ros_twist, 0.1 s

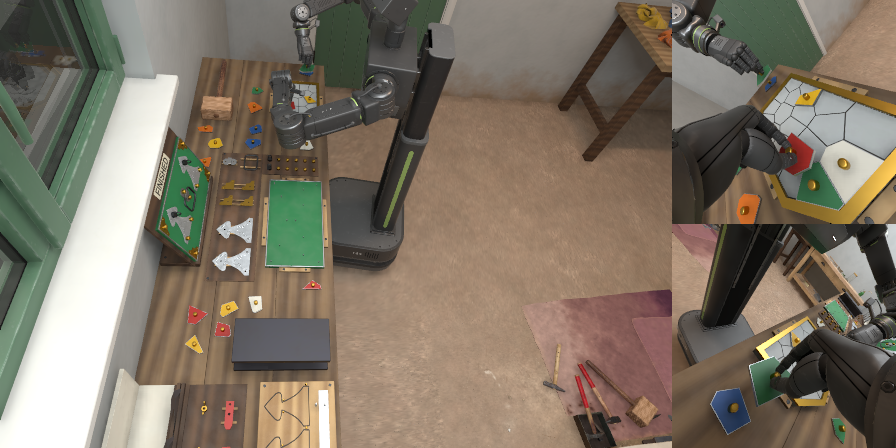R 362 -265 77, 0 0 -100, -43 90 0, 1, tips 13 29 105, 14 48 106, 6 37 54, -8 36 48, -18 35 44. L 400 -27 58, 1 1 -100, 6 100 1, 1, tips 13 -30 104, 13 -49 106, 6 -37 55, -9 -36 48, -18 -34 44. Base. Camera 206 1384 1251, -4 -58 -81, -99 -10 11

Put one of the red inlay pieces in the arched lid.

right_twist: {linear: {x: 0.000, y: 0.000, z: 0.000}, angular: {x: 0.00, y: 0.00, z: 0.00}}
right_gripper: {position: 0.000}
right_thumb: {thumb_x: 0.000, thumb_y: 0.000, thumb_z: 0.000}
right_index: {index_x: 0.000, index_y: 0.000, index_z: 0.000}
right_middle: {middle_x: 0.000, middle_y: 0.000, middle_z: 0.000}
right_ring: {ring_x: 0.000, ring_y: 0.000, ring_z: 0.000}
right_little: {little_x: 0.000, little_y: 0.000, little_z: 0.000}
left_twist: {linear: {x: -0.007, y: -0.005, z: -0.046}, angular: {x: -0.02, y: -0.03, z: -0.06}}
left_gripper: {position: 0.000}
left_thumb: {thumb_x: 0.000, thumb_y: 0.000, thumb_z: 0.000}
left_index: {index_x: 0.000, index_y: 0.000, index_z: 0.000}
left_middle: {middle_x: 0.000, middle_y: 0.000, middle_z: 0.000}
left_ring: {ring_x: 0.000, ring_y: 0.000, ring_z: 0.000}
left_little: {little_x: 0.000, little_y: 0.000, little_z: 0.000}
cmd_vel: {linear: {x: 0.000, y: 0.000}, angular: {z: 0.00}}
